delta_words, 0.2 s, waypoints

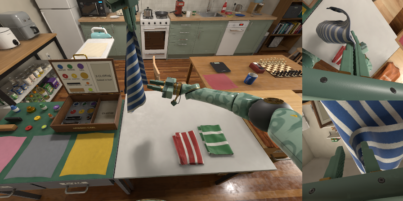R -1 395 500, -95 2 31, -31 1 -95, 31. L -66 123 474, 8 95 32, 81 -25 54, 2. Base. Head 0 46. Camera 1523, 0 72 70, 100 0 0

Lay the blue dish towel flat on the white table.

R left 10 down 1 away 4 tipaway 0 L right 0 tipaway 0 close 2 B500500500
